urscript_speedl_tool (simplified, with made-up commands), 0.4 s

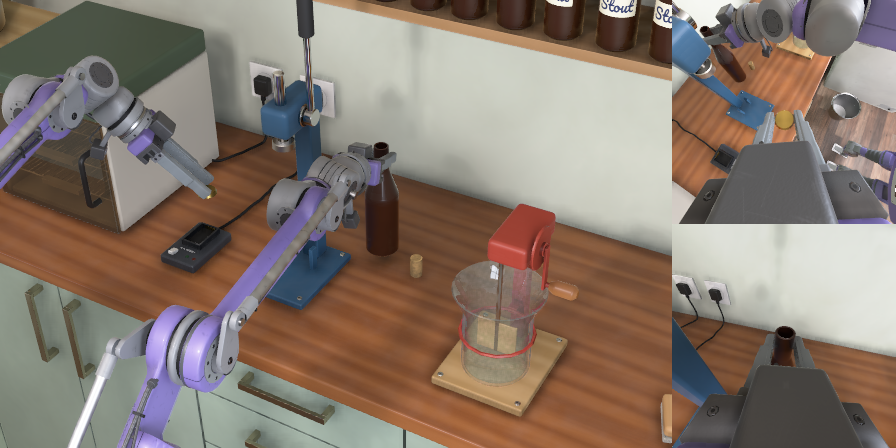R 40 1036 1647, 35 35 87, 93 -1 -37, 27. L -247 953 1450, 65 76 -1, -2 0 -100, 28. Camera 1264, -2 58 81, 100 4 0

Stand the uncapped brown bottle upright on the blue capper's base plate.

right: speedl(in_tool([0.005, -0.006, -0.015, 0.01, 0.00, 0.01]), a=5)
right: rq_move(255)
left: speedl(in_tool([0.000, 0.000, 0.000, 0.00, 0.00, 0.00]), a=5)
left: rq_move(254)
